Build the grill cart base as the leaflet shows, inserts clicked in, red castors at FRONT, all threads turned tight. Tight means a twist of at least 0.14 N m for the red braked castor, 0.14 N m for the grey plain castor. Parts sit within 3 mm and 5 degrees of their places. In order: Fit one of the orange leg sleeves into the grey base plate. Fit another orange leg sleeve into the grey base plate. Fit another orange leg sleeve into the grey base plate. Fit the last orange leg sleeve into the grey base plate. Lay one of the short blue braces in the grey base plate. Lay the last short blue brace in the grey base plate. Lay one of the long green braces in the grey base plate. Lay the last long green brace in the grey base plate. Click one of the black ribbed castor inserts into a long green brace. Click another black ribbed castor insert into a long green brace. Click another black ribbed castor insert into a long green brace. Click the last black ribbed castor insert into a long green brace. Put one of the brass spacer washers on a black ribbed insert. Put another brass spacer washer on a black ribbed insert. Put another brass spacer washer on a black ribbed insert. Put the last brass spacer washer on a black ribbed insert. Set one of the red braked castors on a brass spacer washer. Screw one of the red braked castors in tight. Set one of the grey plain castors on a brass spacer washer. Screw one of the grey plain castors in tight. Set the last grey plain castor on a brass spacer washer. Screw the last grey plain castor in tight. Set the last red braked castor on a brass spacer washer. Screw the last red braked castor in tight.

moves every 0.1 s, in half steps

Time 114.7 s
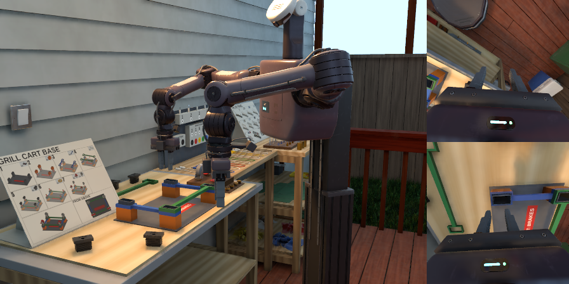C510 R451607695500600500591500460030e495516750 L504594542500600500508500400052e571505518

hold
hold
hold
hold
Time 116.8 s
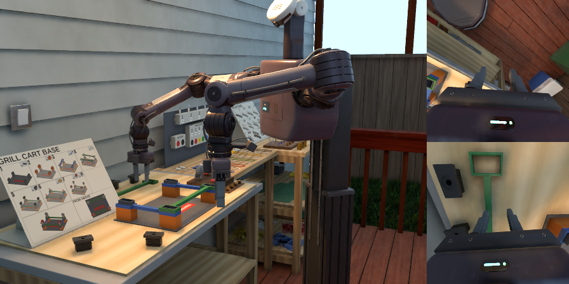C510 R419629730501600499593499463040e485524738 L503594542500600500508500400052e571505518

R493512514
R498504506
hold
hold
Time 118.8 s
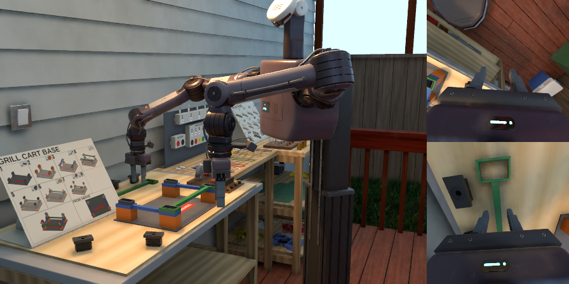C510 R416631734500600500588500453040e483527735 L503594542500600500508500400052e571505518

hold
hold
R504510498
R504522498
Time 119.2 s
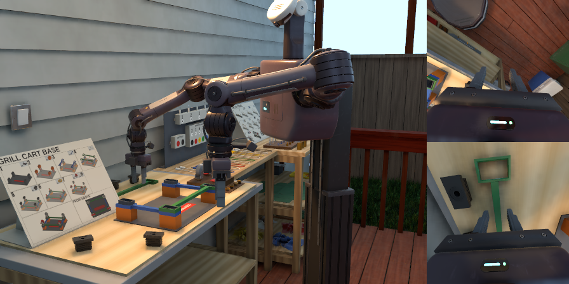C510 R416633734500600500588500453040e483528735 L504594542500600500508500400052e571505518

R502522500
R502516500500500500469
R502508498
R504504498
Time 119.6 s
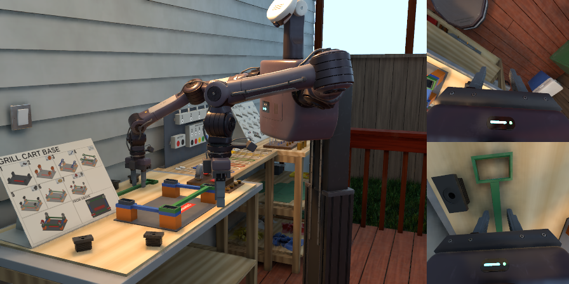C510 R416637734500600500588500453032e482530733 L503594542500600500508500400052e571505518

R504500500
hold
hold
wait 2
R504470500
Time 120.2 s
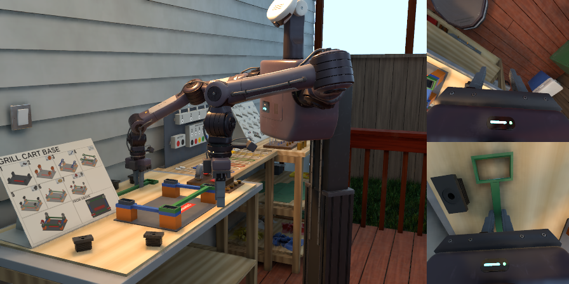C510 R416637734500600500588500453015e482530733 L504594542500600500508500400052e571505518

R506440498
R518416493
R539408489e533446552
R566422478
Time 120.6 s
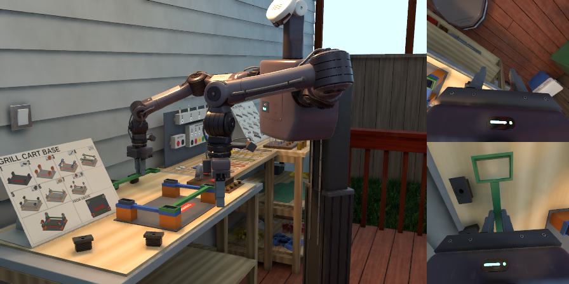C510 R420621733500600501588500453015e488521743 L503594542500600500508500400052e571505518

R588450470498498500500
R598474467
R601490461
R596498446
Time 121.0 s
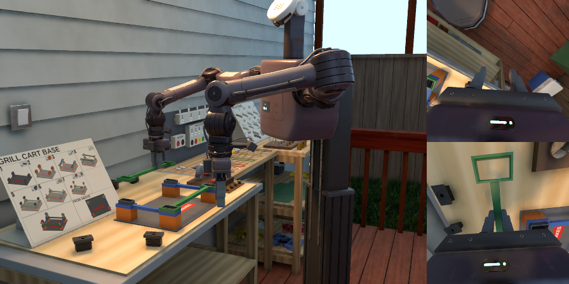C510 R440614726500600500589500454015e502518757 L504594542500600500508500400052e571505518

R583500431498498500500
R556500414
R527498400500498500500e456492467
R501498392e434486445
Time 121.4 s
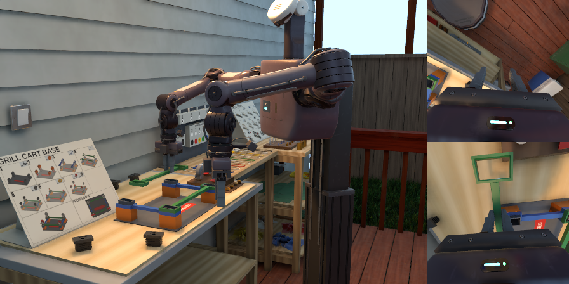C510 R452614711499600500589501454015e502519756 L504594542500600500508500400052e571504518

R483498393
R475496396498498500500
R476498404
R485502431
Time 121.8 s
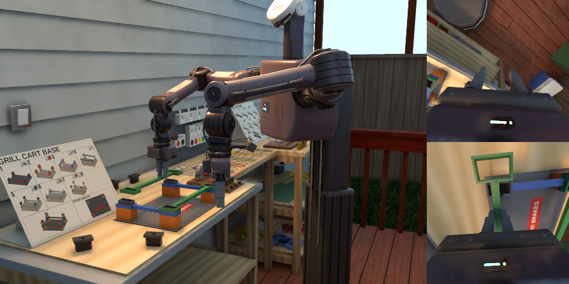C510 R447614685500600500590500456015e487517741 L503594542500600500508500400052e571505518

R493504457
R495504480
R499502492
R500500498
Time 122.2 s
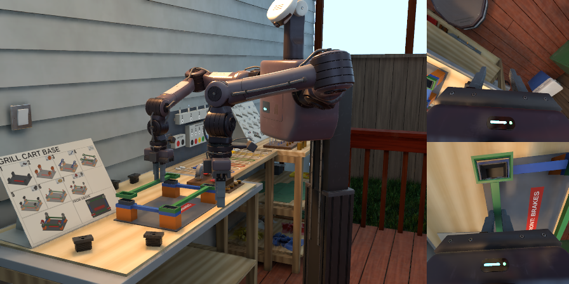C510 R446616678500600500590500456015e483518736 L504594542500600500508500400052e571505518

hold
hold
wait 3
R500498502
hold
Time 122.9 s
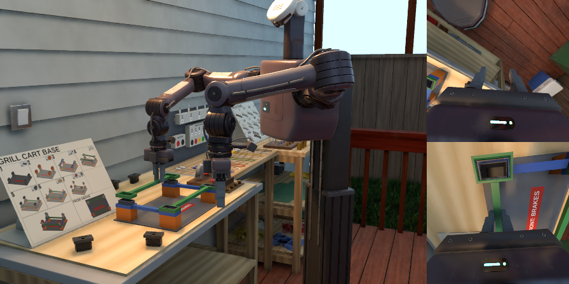C510 R446616678500600500590500456015e483518736 L504594542500600500508500400052e571505518

hold
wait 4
R502500498500498500500
R502504498
R502510498
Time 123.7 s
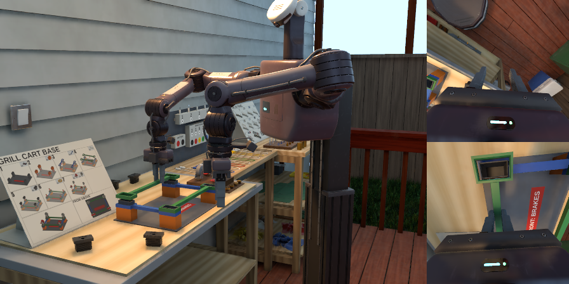C510 R446616678500600500590500457015e483518735 L504594542500600500508500400052e571505518

R502512500
R502514502
R502514502
R502512500
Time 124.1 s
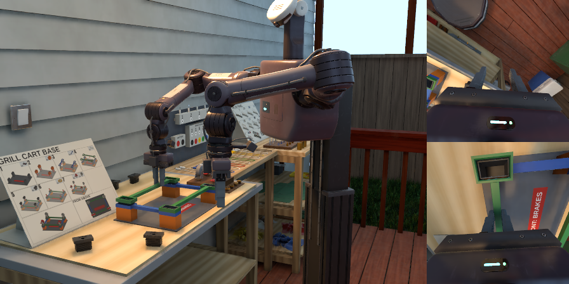C510 R446620678500600500590500456015e482520734 L504594542500600500508500400052e571505518

R502510500498500500515
R502506500
R502502502
hold
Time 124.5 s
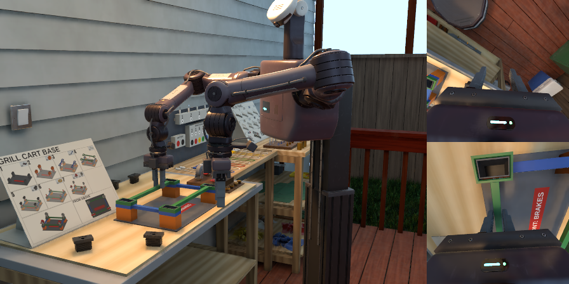C510 R446622678500600500590500456019e482520734 L504594542500600500508500400052e571505518

hold
hold
hold
hold
R502474500e498484498
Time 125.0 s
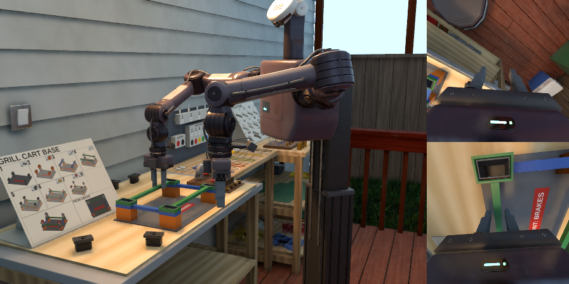C510 R446622678500600499590500456030e482520734 L504594542500600500508500400052e571505518

R498450504500502500526
R481454517498514502500
R464474534496528504500
R453490541494534506500
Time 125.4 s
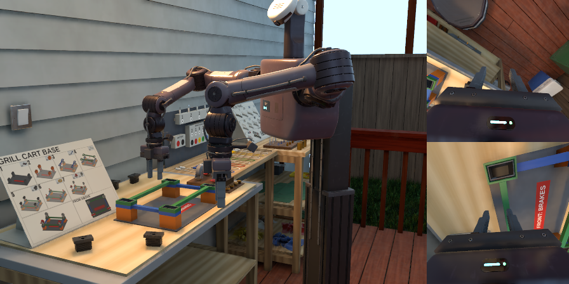C510 R440613683498600497583500444046e484517738 L504594542500600500508500400052e571504518

R449504543492534505500
R449510543494534506500
R449508543494536506500
R451508543493536508500
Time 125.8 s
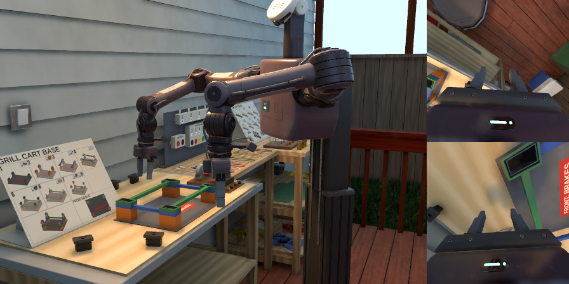C510 R428615692493599493565499424056e486519741 L503594542500600500508500400052e571504518

R451508543495534508500
R451508543497534508500
R449506543495536510500
R449508543495536510500e493502491
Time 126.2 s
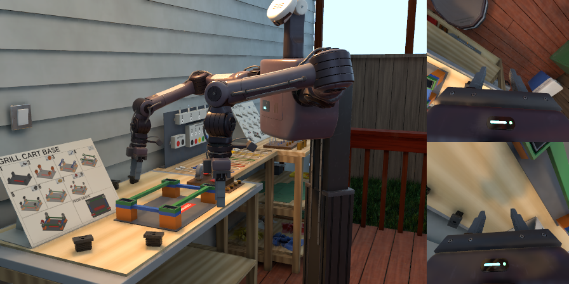C510 R416617702485599493541499409056e487521742 L504594542500600500508500400052e571504518

R449508545497534508500e489502483
R449506543499534510500e487510483
R451508543499536510500
R449506545497534510500
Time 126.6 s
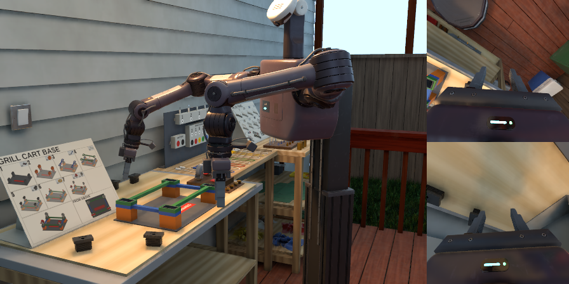C510 R404620712477597496515500401056e485523739 L504594542500600500508500400052e571505518

R451506545499534510500
R451506545501536510500
R451506545501536508500
R453508545501534508500
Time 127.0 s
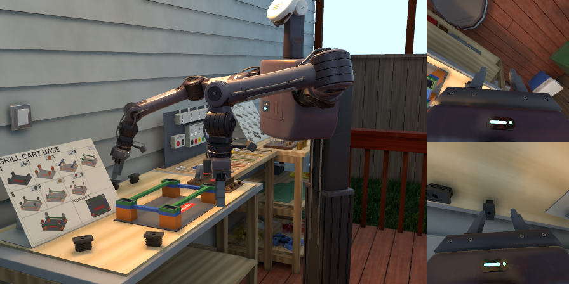C510 R392622722471596504488500401056e482527733 L504594542500600500508500400052e571505518

R455506541501532510500
R468508530501524508500
R483508519502514504500
R493506510
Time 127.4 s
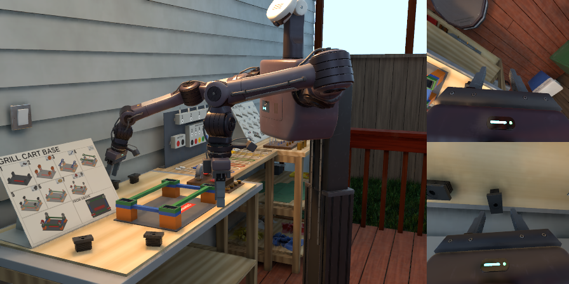C510 R385624728468594509473500404056e479531724 L503594542500600500508500400052e571505518

R500502504500504502500
hold
hold
hold
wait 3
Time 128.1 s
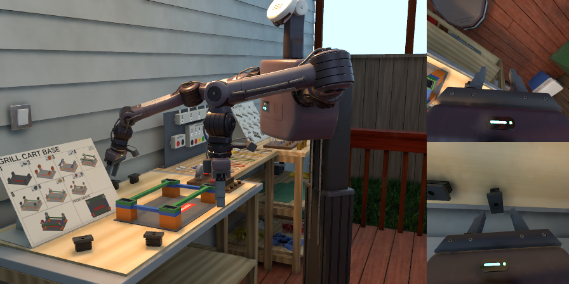C510 R385624728467594510471500404056e478532723 L504594542500600500508500400052e571505518

R506496498
hold
hold
hold
R508508501500496500500
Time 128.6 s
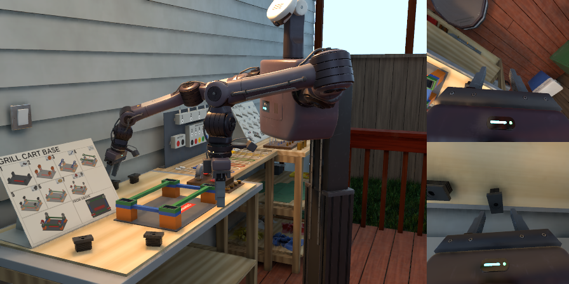C510 R385624728467594510471500404056e478532724 L504594542500600500508500400052e571505518

R510518503500494500500
R508518503
R506512500500498500467
R504506498
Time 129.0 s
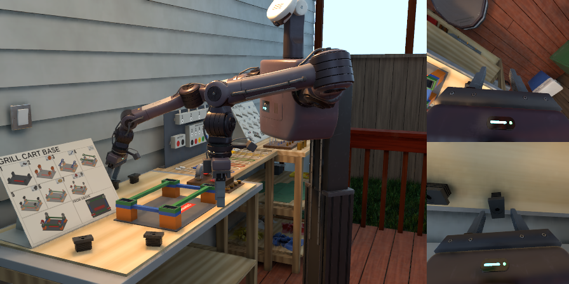C510 R386628729467594508474500403056e479534723 L504594542500600500508500400052e571505518

R504502500
hold
hold
hold
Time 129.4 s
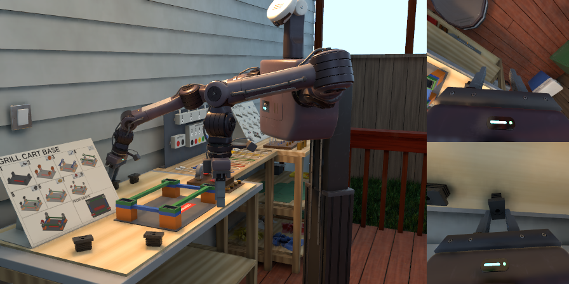C510 R386629729467594509475500403031e478535722 L504594542500600500508500400052e571505518

hold
hold
R506496498502500500492
hold
hold
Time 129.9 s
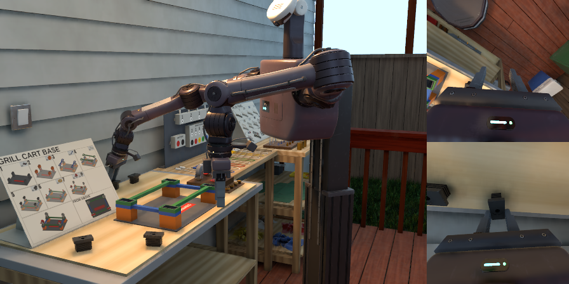C510 R386629729467594509475501403031e478534723 L504594542500600500508500400052e571505518

hold
hold
R506470498500498500500
R513448493500494500500
R525452482498482500500
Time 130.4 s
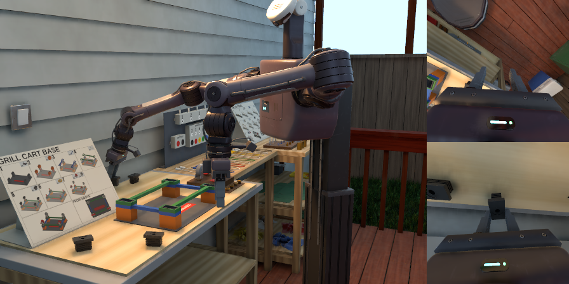C510 R386625728467594509476501403031e480531727 L503594542500600500508500400052e571505518

R538470468498468500500e523470552
R545480463500464500500e523472546
R545484461500464500500
R543486463498462500500
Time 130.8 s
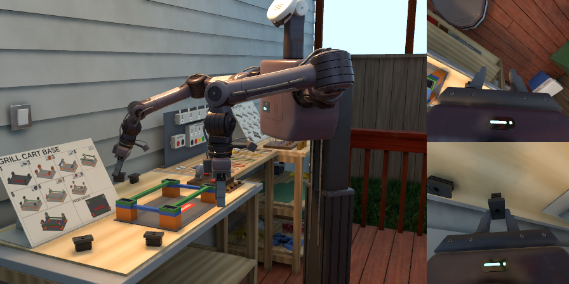C510 R395618720466594500502501400031e486524740 L504594542500600500508500400052e571505518

R543486463498462500500
R543486463500464500500
R543484463500464500500
R544484465500462500500
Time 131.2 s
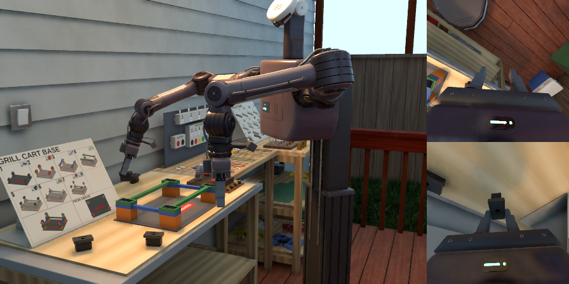C510 R404615712467594490531500405031e491522747 L504594542500600500508500400052e571505518

R544484465500462500500
R545486463500464500500
R545486463498464500500
R544486465498464498500
